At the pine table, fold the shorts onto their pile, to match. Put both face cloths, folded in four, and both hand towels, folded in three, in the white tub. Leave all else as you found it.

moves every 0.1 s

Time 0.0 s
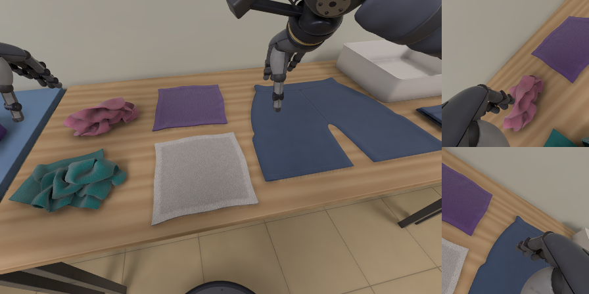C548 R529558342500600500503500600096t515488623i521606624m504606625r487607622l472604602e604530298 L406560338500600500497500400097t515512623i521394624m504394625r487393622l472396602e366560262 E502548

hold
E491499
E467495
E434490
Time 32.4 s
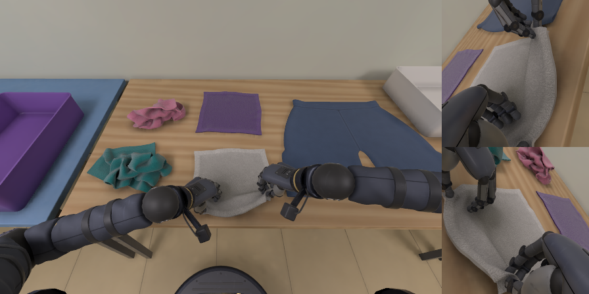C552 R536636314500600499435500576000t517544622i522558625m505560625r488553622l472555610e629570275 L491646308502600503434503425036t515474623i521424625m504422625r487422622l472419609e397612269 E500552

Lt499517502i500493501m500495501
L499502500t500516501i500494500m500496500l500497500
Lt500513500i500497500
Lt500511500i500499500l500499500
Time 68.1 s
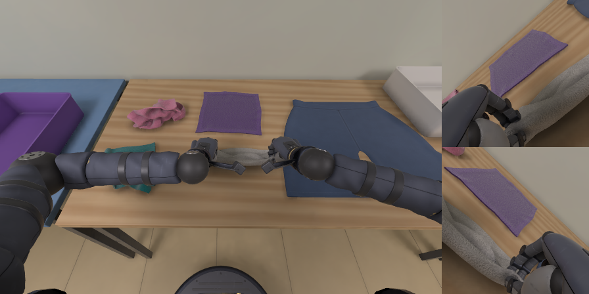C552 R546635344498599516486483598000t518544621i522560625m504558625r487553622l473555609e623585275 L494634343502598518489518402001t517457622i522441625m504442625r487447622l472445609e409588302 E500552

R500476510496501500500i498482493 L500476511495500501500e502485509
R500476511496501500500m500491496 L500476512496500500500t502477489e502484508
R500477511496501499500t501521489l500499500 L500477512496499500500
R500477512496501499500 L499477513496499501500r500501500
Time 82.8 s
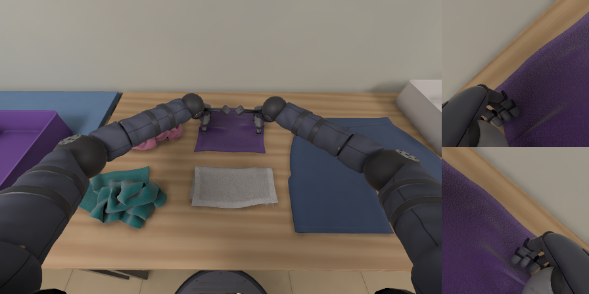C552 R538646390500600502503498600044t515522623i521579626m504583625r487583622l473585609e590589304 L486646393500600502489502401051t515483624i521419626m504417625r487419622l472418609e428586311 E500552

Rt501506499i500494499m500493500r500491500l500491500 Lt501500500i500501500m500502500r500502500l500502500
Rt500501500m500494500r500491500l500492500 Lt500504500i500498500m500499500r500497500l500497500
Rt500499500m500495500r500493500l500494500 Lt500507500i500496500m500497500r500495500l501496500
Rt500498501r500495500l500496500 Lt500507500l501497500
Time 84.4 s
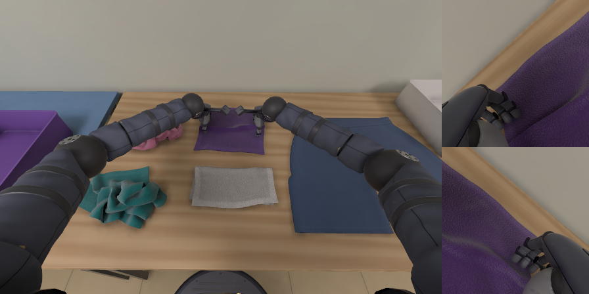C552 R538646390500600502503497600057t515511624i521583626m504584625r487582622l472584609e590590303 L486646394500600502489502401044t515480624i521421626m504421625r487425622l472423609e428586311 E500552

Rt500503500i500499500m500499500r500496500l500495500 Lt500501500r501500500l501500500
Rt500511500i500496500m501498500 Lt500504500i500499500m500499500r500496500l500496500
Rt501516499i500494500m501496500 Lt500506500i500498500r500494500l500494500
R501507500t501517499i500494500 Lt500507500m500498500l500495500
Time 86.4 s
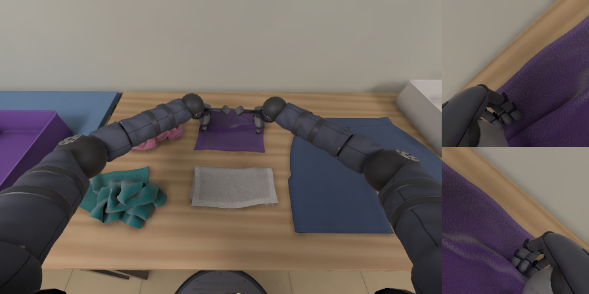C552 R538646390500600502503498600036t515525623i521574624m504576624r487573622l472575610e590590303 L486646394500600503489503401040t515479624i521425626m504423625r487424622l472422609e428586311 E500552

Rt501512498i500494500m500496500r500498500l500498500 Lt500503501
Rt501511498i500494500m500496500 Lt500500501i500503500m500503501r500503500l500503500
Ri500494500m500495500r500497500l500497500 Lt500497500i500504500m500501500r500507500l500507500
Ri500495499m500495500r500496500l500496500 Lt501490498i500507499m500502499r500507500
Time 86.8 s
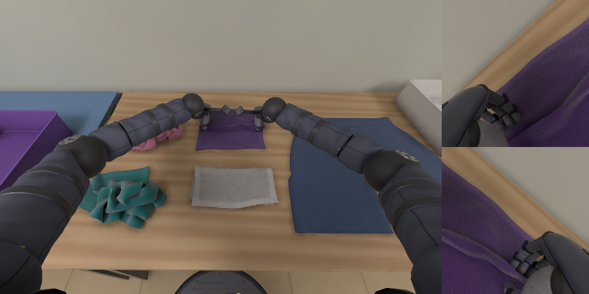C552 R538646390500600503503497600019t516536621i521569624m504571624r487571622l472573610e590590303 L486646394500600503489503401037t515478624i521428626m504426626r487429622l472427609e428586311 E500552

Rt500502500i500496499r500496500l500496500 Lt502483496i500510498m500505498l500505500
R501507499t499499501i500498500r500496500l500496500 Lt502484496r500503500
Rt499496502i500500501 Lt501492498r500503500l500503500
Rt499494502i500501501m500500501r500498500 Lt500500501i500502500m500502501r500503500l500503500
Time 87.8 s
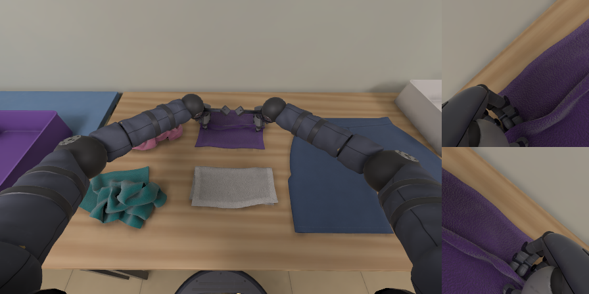C552 R538646391500600503503497600019t516534623i521566625m504569625r487565622l472567610e590590303 L486646394501600503489503401019t516467623i521436625m504431624r487437621l473435609e428586311 E500552

Rt500497501m500501500r500499500l500499500 Lt499507502m500503501
R501508499t500503500i500498500m500499500 Lt499508502i500497501r500497500
Rt500504499i500497499m500499500 L499506500
Rt500505499m500498500r500499500 Lt500503501i500499500r500502500l500502500
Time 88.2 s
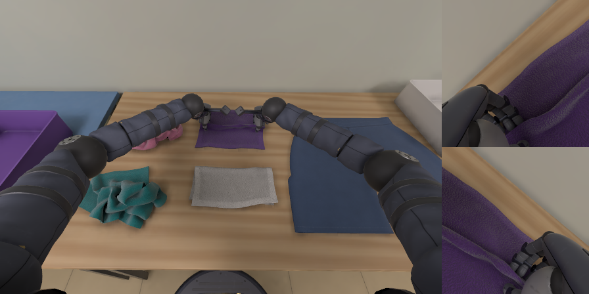C552 R538646391500600503503497600016t516535622i521565625m504568625r487564622l472566610e590590303 L486646394500600503489503401022t515470624i521434626m504434625r487433621l472432609e428586311 E500552

R501507499t501509498i500494499m500497500r500499500l500499500 Lt500497499i500503499r500506500l500506500
Rt501510497i500494498m500497499 Lt501492498i500505499m500502499
Rt502515494i499490497m500495498r500499500l500498500 Lt501486496i500508498m500504499
R500508499t501515494i499489497m500494499r500498500 L498505500t502481494i499510497m500505498
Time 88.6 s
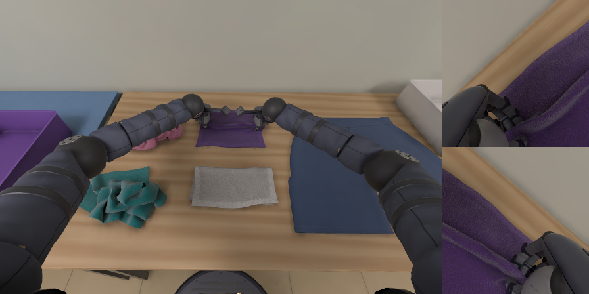C552 R538646390500600503503497600007t516542621i521563624m504565624r487563622l472564610e590590303 L486646394500600503489503401010t516462622i521439624m504436624r487439621l472437609e428586311 E500552

Rt502517493i499488497m500494499 Lt503478491i499513496m500506498r500501500
Rt502518492i500487496l501499500 Lt502481491i499512496m500506498l500501500
Rt502519491i500486495m500494498r500498500l500498500 L499505501t503481491i500513495r500502500l500502500
Rm500493498 Lt503481491i500514495m500506498
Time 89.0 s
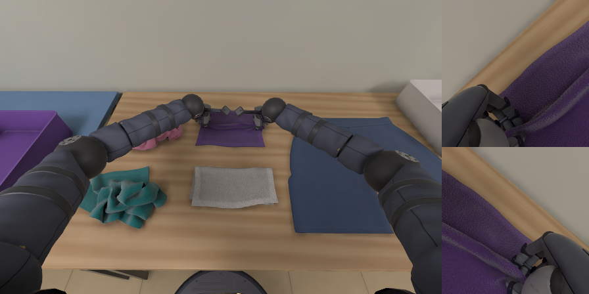C552 R538646390500600504503496600005t516543621i521562624m504564624r487561622l472562610e590590303 L486646394500600503489503401005t516458621i521440624m504438624r487441622l472439609e428586311 E500552

Rr500498500 Lr500502500l500502500
R501508499l500499500 L499506500t502481491m500506499
Rt502519491i499485495 Lt502480491
Li499514495m500506498r500501500
Li499515495m500507498l501501500
Rt502520491r500499500 Lt502479490r500501500
Rm501493498l500499500
Ri500484495 L498506500i499516495r500501500l500501500
Rt503520490r500499500 Lm501507498
Rm500492498r500498500 Lt502478490r500501500
Rl501499500 Li499516494m500508497r500502500l500501500
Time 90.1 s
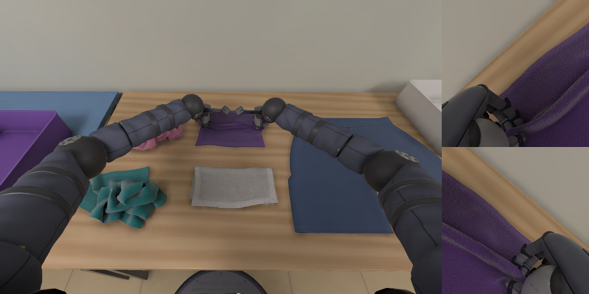C552 R538646391500600504503496600004t516543622i521562625m504563625r487558622l472560610e590590303 L486646394501600503489504401004t516458622i522440625m504440625r487444622l473442609e428586311 E500552

L499506500t502477489
R501507499t502521489i499483494 L499505500i498517494l500501500
R501502500499500500500 L498500501500500500500
R501495502501499500500 L498492502501500500500
R502485504502499500500 L498482504502500500500m501508497r500501500l500501500
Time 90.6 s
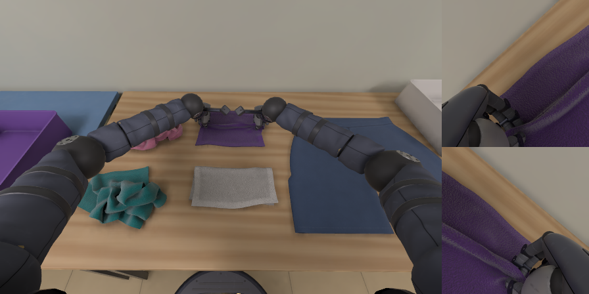C552 R538645390500600504502496600004t516543622i520562625m504562625r487558622l473559610e591590302 L486645393501600504489504401004t515458622i520440625m504441624r487445622l473443609e426586310 E500552

R502475506503499500500t503522489m501492497r500499499l500499500 L499474504504500500500t503476488i500518493
R501472507505498500500 L498472504505500500500
R501473507506498500500 L498472505505499500500
R501474508506498501500 L499473506506499500500
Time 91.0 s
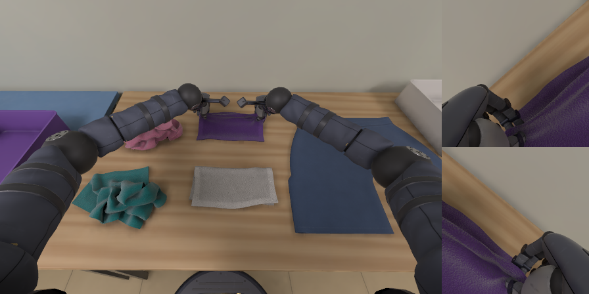C552 R539634393500599511499489599004t516543622i520562625m504562625r487557621l473558610e593586303 L485633396501599511490511401003t516458622i521440626m504441625r487446622l472444609e424582311 E500552

R502474510506498501500 L500474506506499499500e494490502
R501474510506498500500 L499475507506499499500e495490502
R501474510507498500500 L499475508507499500500e497491502
R501475511507498500500r500499500 L499475508507499500500
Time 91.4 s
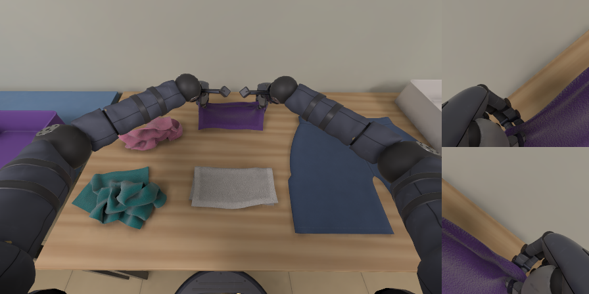C552 R539624397499598519497481598004t516544622i520563625m504563625r487557621l473558610e595583304 L485624399502598519491519402003t516458622i521440626m504441625r487446622l472444609e422579311 E500552

R501476512506499500500 L500476509506499499500
R500481510505499500500 L500481508505499499500
R500488507504499500500e502493502 L500488505504499500500
R501494504e502495501 L500494502
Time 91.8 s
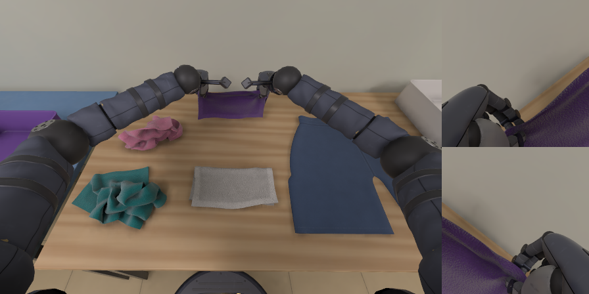C552 R539615402498596528494472596004t517544621i520563626m504563625r487556621l473558610e595580305 L485614403502596528493528404003t516458622i521440626m504441625r487446622l472444609e422577312 E500552

Ri500482493
Lm500508497
L499500500
hold
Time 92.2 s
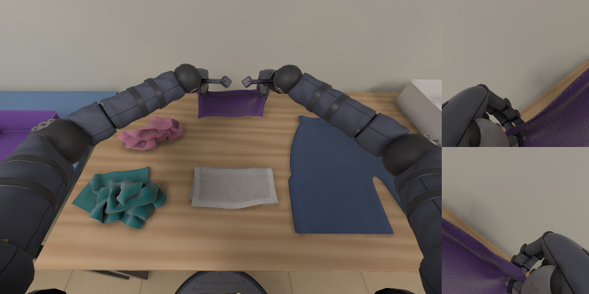C552 R539614403498596528494472596004t517544621i522563626m504563625r487556621l473558610e595580305 L486613403502596528493528404003t516458622i521440626m504441625r487446622l472444609e422576312 E500552

Lr500501500l500501500
hold
hold
hold
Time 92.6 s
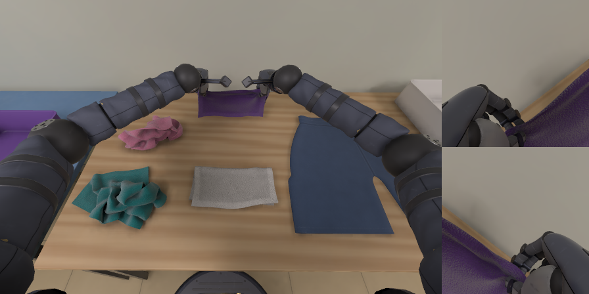C552 R539614403498596528495472596004t517544621i522563626m504563625r487556621l473558610e595580305 L485613403502596528493528404003t516458622i521440626m504441625r487446622l472445609e422576312 E500552

hold
hold
hold
hold
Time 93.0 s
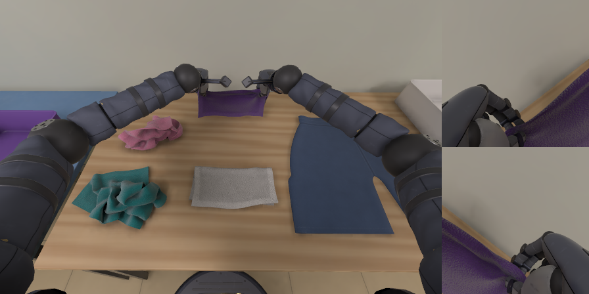C552 R539614403498596528494472596004t517544621i522563626m504563625r487556621l473558610e595580305 L485613403502596528493528404003t516458622i521440626m504441625r487446622l472445609e422576312 E500552

hold
hold
hold
hold
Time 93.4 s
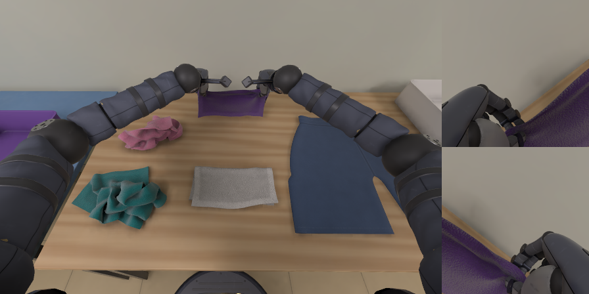C552 R539614403498596528494472596004t517544621i522563626m504563625r487556621l473558610e595580305 L485613403502596528493528404003t516458622i521440626m504441625r487446622l472445609e422576312 E500552

hold
hold
hold
hold
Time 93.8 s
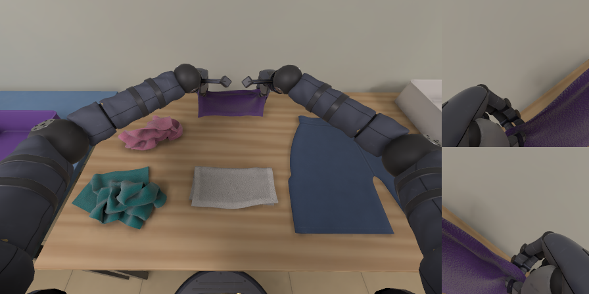C552 R539614403498596528494472596004t517544621i522563626m504563625r487556621l473558610e595580305 L485613403502596528493528404003t516458622i521440626m504441625r487446622l472445609e422576312 E500552

hold
hold
hold
hold
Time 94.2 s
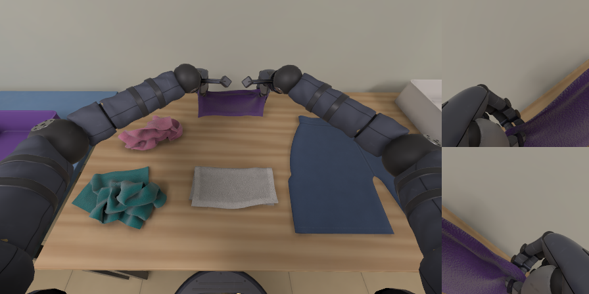C552 R539614403498596528494472596004t517544621i522563626m504563625r487556621l473558610e595580305 L485613403502596528493528404003t516458622i521440626m504441625r487446622l472445609e422576312 E500552

hold
hold
hold
hold
R499506499502500500500 L500507499501500500500
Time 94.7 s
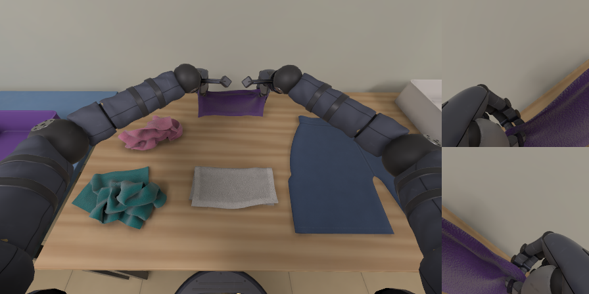C552 R539614403498596528494472596004t517544621i522563626m504563625r487556621l473558610e595580305 L485613403502596528493528404003t516458622i521440626m504441625r487446622l472445609e422576312 E500552

R498513499503499499500 L501515499503500501500
R498519498504499499500 L501520498504499501500
R498520496505499499500 L502521496505499501500
R499519488505500499500 L501519488505500500500
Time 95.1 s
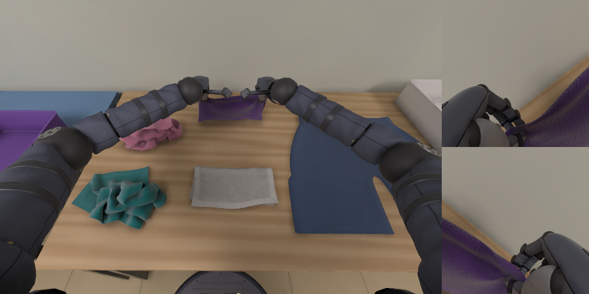C552 R538621402499594533493467594004t517544621i522563626m504563625r487556621l473558610e595584303 L486621402500594534493534406003t516458622i521440626m504441625r487446622l472445609e422582310 E500552

R499514480505500499500 L500515479504500500500t503476489e488512491
R500512475505500500500 L500512475504500500500e486511490
R500513474504500500500 L500512474504500500500e487512489
R500514476503500500500m500491496 L500515475504500500500i499520492m500509496r500501500e489514489
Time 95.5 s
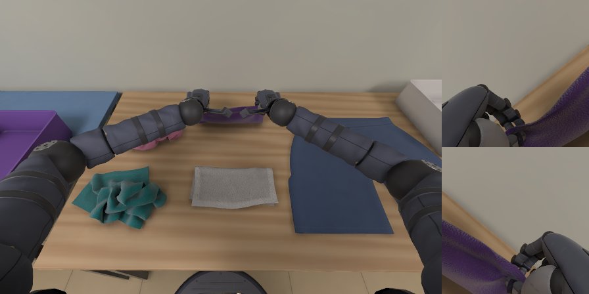C552 R538626394500592539493461592004t517544621i522563626m504563626r487556621l473558610e600591296 L486626394500592539493539408003t516457622i521439626m504440625r487446622l472445609e416587306 E500552

R500514477503500500500 L500515477503500500500
R500515477504500500500 L500515478503500500500
R500515478504500500500 L500515478503500500500t503476488l500501500
R501516478503500500500e507509485 L500517478503500500500
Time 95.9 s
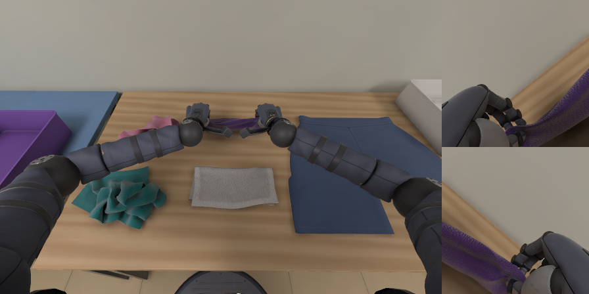C552 R538633383500589545493455589004t517544621i522563626m504563626r487556621l473558610e604596289 L486633383500590544493544411002t516457622i523441626m503440625r487447622l472445609e413593301 E500552

R500517479503500500500e507509485 L500517478503500500500
R500517478504500500500e506511484 L500516478504500500500
R500515478505500500500 L500514478505500500500
R500510482504500500500 L500511482504500500500
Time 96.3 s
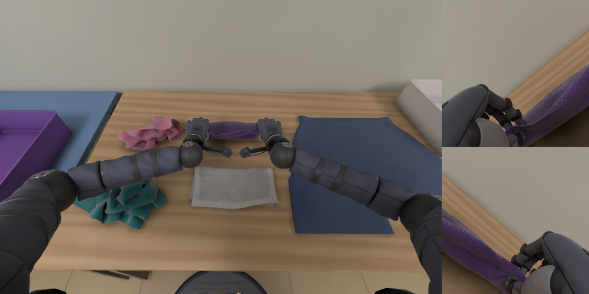C552 R538640374500587550493450586004t517545621i522563626m504563626r487556621l473558610e607601282 L486640374500587550493549413002t516457622i524440626m503440626r487447622l472446609e410599295 E500552

R500507488503500500500 L500508488503500500500
R500504494 L500504494i496519493
hold
Lm501510496
